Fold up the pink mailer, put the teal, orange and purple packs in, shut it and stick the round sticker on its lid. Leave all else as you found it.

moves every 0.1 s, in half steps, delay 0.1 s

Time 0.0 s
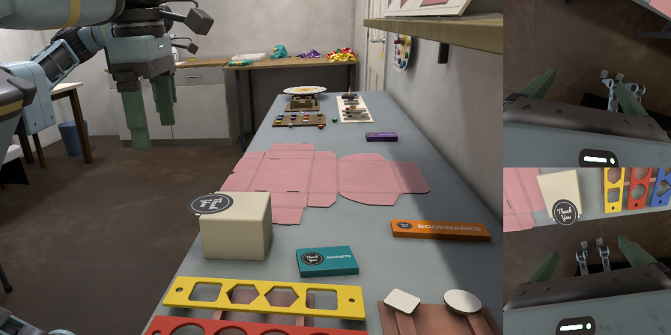C521 R466536371500600500493500400110e427497307 L443550492500600499494499400110e375507527

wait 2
L501502502498498501500
L500504504497496499500
L499508507495492498500
L500512509493490499500e489518509
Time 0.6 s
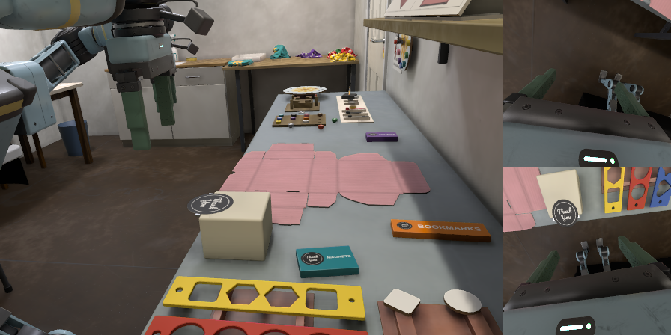C521 R466536371500600500493500400110e427497307 L443551493501600497498497400110e374509528

L501516511490488499500e491520508
L502520508488486500500e493534511
L503524510487484501500e491538512
L507528508486482499500e493542511
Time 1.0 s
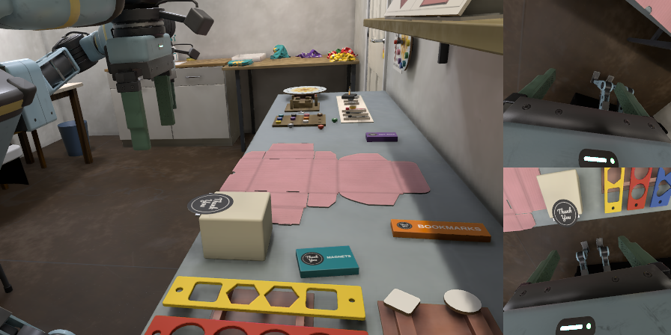C521 R466536371500600500493500400110e427497307 L443555495501599489506489401110e373513530

L508532502484482500500e497550511
L510536497480482502500e505558509
L515540489480482502500e508562507
L520542482480484505500e514560501
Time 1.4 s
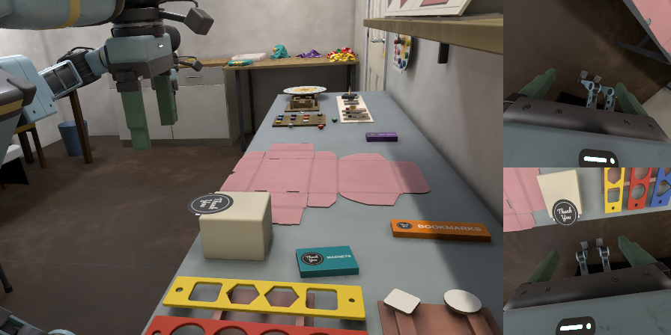C521 R466536371500600500493500400110e427497307 L446563494504597475521475406110e373528532

L523542471480486505500e523562501
L527544462480486505500e528564496
L533540449481488506500e542560490
L534538439482492508500e547560485
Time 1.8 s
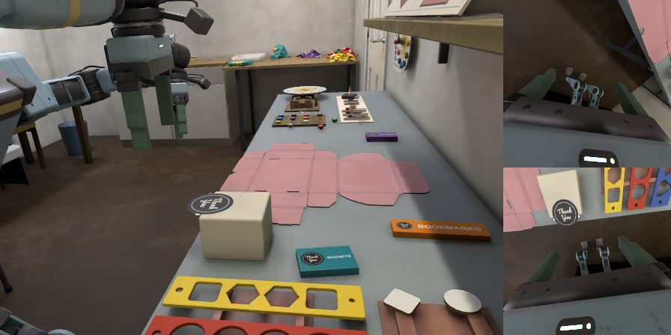C521 R466536371500600500493500400110e427496307 L451571487503592462531463412110e377538532

L537530431483496507500e553552479
L537528428486500508500e560540475
L537524428491508505500e567528471
L537518431497512502500e566524467
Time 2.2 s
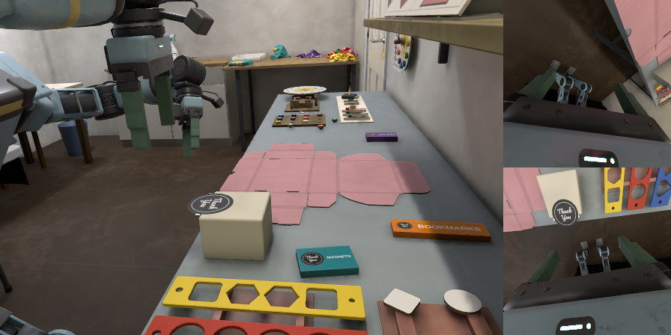C521 R466536371500600500493500400110e427497307 L460578470497587452534455417110e393551526

L535512432500514500500e567512464
L534508430504516500500e569498463
L532504431508518498500e568490462
L531500434511518499500e566484458
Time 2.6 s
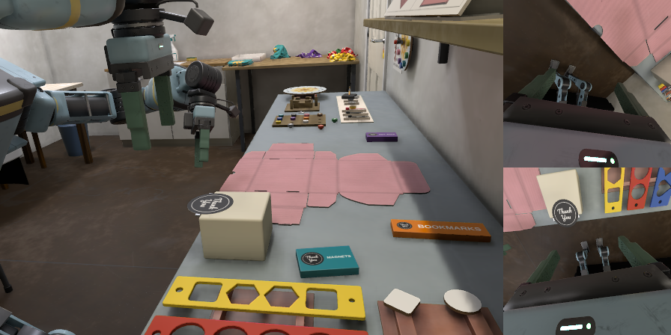C521 R466536371500600500493500400110e427497307 L467580455491589455523458412110e408552518

L529496438512518498500e564478455
L527492443515516494500e559472455
L525490447517514493500e553466456
L523488452519514494500e549460456
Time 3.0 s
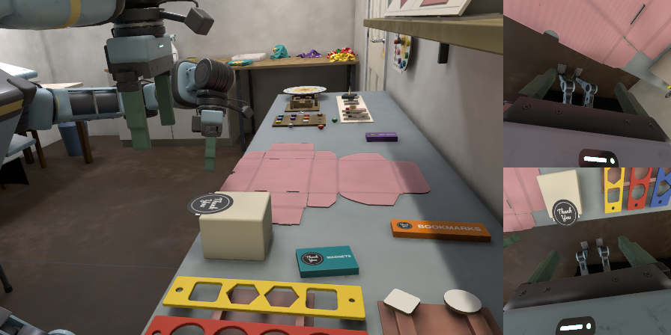C521 R466536371500600500493500400110e427497307 L473579443489593465512466407110e418548511

L523486459519514494500e544456456
L522486467518512492500e536456461
L521484472520510491500e531456462
L518484478518508492500e526458465
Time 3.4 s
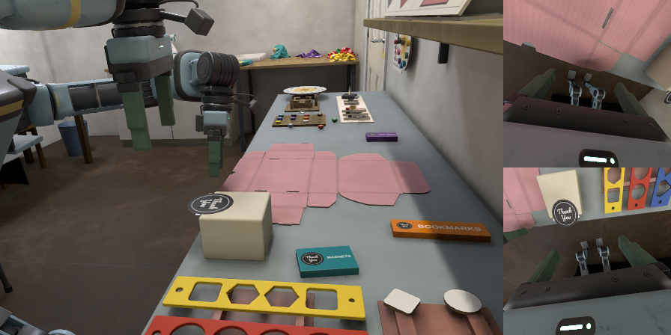C521 R466536371500600500493500400110e427497307 L478576434492598482500482402110e430536499

L517482481516506491500e518460471
L515484487516504491500e515462473
L513486490514504492500e510466478
L510488494510504494500e510476481
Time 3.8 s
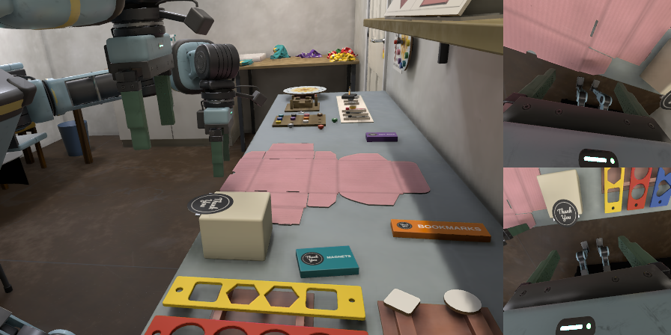C521 R466536371500600500493500400110e427496307 L482572431497600495495494400110e433528493

L509490495509502495500e507482484
L505492497507502496500e506488487
L503494498e502490495
L502500499502500499500
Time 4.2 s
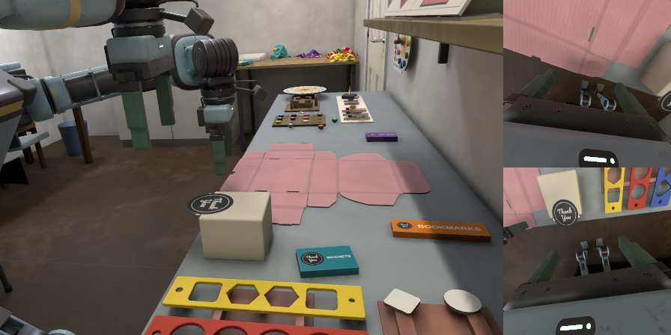C521 R466536371500600500493500400110e427497307 L483571431500600500493500400110e434525491

hold
hold
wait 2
B501501500
B502504499
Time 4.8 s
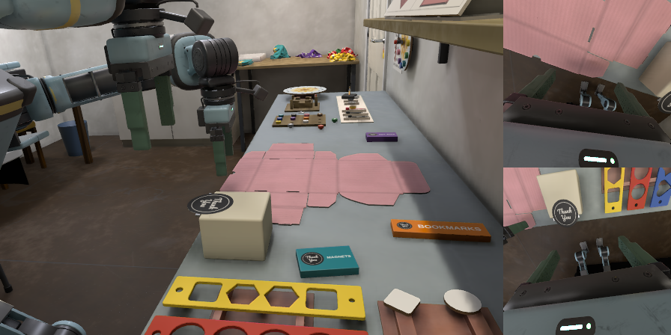C521 R466536371500600500493500400110e427497307 L483571430500600500494500400110e434524491

L501500502 B503508498
B504511498
B506515497
B508518496
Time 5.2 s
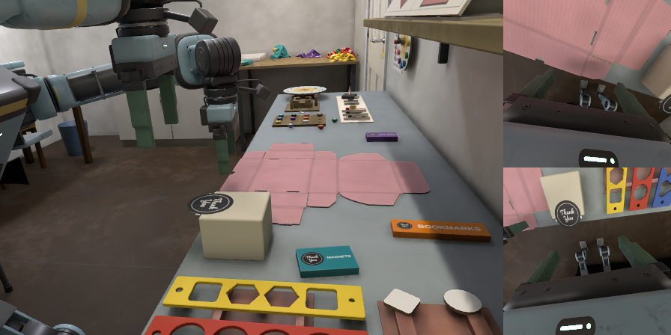C521 R468536374500600500493500400110e428497311 L485571433500600500493500400110e437524495

B509520496
B510523496
B511526495
B512528494
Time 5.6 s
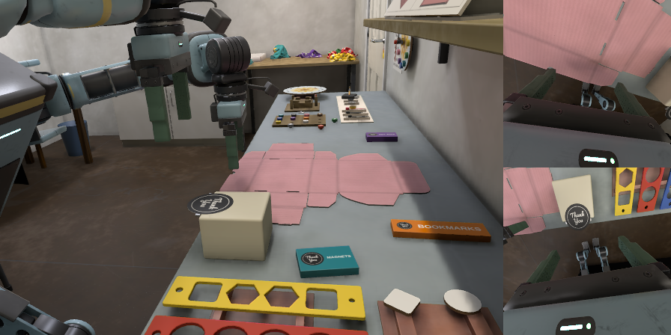C521 R472536381500600500492500400110e432497319 L490571440500600500492500400110e444524503

B513530494
B514532493
B515534493
B516535493
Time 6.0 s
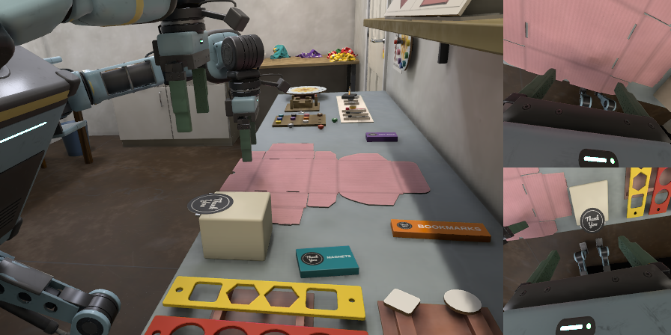C521 R479536392500600500490500401110e438497331 L498571450500600500490500401110e453524514

B516536493
B516538492
B516538492
B517539492
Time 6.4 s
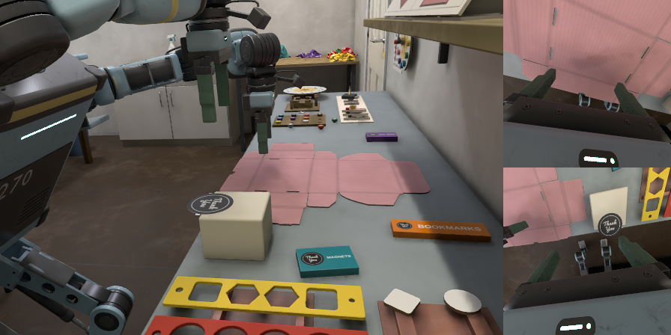C521 R486536402500600500488500401110e443497341 L507571461500600500488500401110e461524524

B517539492
B517539492
B517538492
B517537492
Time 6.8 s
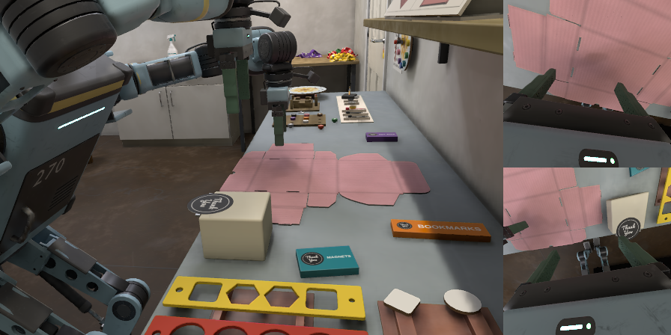C521 R496536417500600500485500401110e452497358 L518571475500600500485500401110e476524541

B516536492
B515535493
B514534493
B514532494
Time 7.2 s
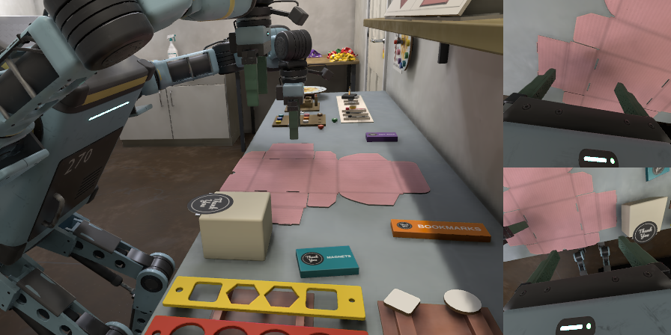C521 R505536429500600500483500402110e459497371 L528571486500600500483500401110e487524553

B513530494
B512528494
B511526494
B510523495
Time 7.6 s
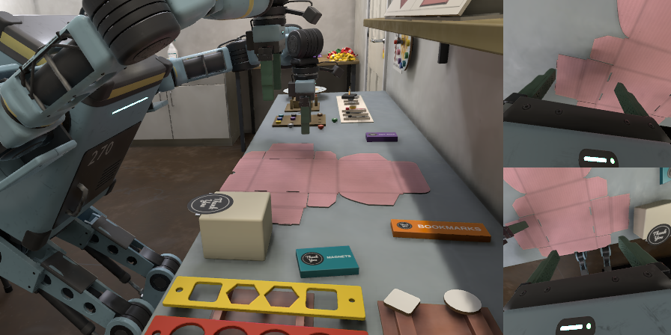C521 R512536438500600500481500402110e465497381 L536571495500600500481500402110e496524562

B509520496
B507516497
B506513498
B504510498
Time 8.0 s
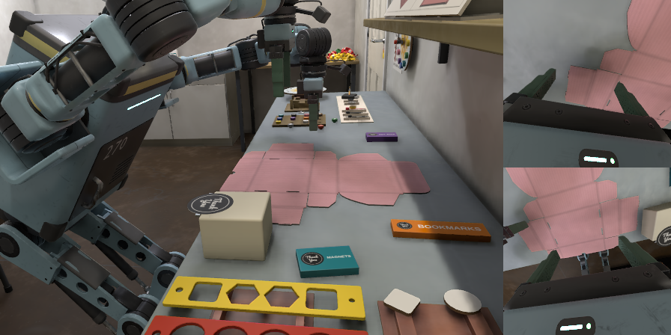C521 R517536444499600500480500402110e469497387 L542571501500600500480500402110e502524568

B503507498
B502504499
hold
hold
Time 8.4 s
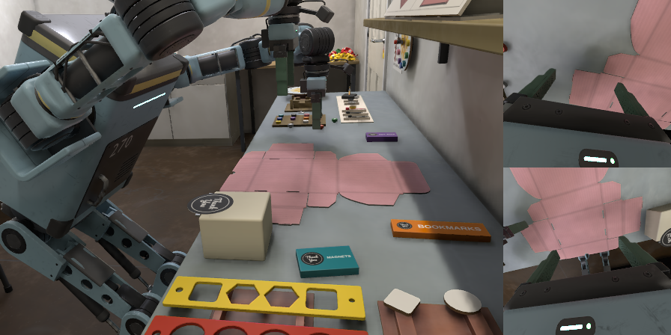C521 R518536446500600500479500402110e470497388 L543571502500600500480500402110e503524569

hold
hold
hold
R507534468500500500460 L516538475500500500460
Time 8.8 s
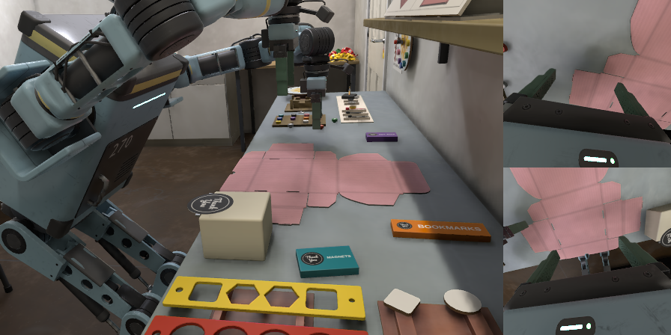C521 R518536446500600500479500402110e470497388 L543571502500600500480500402110e503524569

R515568437500500500460 L528570456500500500460
R521584419500500500460 L521556465501500502460
R520582422500500500460 L508518486500500500460
R516580427500500500460e488540450 L498500501499500498460
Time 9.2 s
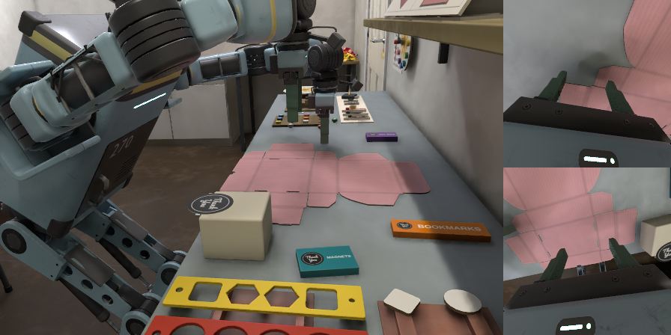C521 R522552430500600500479500402063e469506376 L547581496500600500479500402059e506529562

R516580427500500500460 L499500503500500500460
R517580424500500500460 L500500500500500500460
R518582423500500500466 L499500498500500500470
R518580426
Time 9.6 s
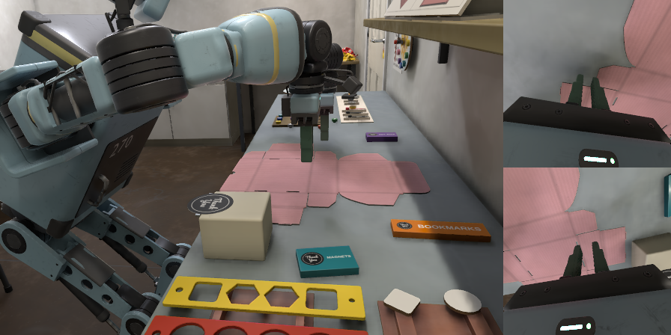C521 R526570414499600500479500402006e465516366 L547581496500600500479500402001e506529562

R515574429
R509546456
hold
L501500502
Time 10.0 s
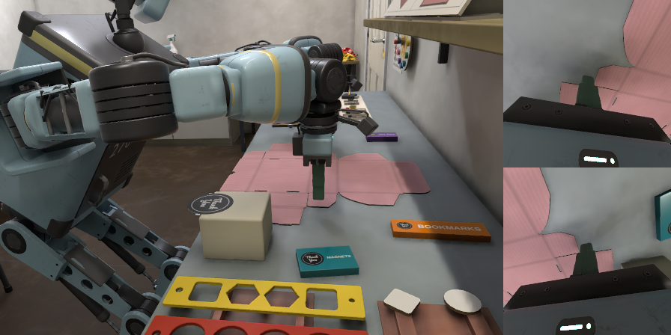C521 R528580404499600500479500402000e464522362 L547581496500600500479500402000e506529562

hold
R501504502 L499504498
R499526507 L499526494
R501546513e505512504 L497546490
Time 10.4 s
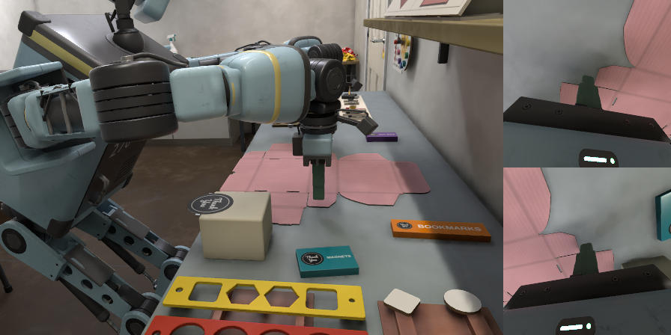C521 R528582405500600500479500402000e464522362 L547583496500600500479500402000e506530562

R502544512499500498500 L498544492
R500526509 L499528494
R499512510 L499512489
R502504512 L498506485
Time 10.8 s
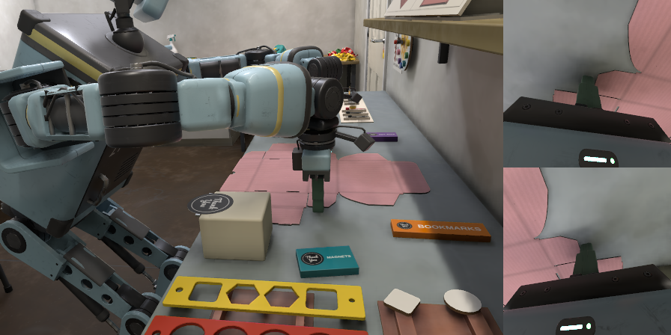C521 R528588407501600499479499402000e465524363 L547588495500600500480500402000e506533561

R505498513 L497502483
R503492510 L498494488
R503476510 L498478488
R502460515 L496462484
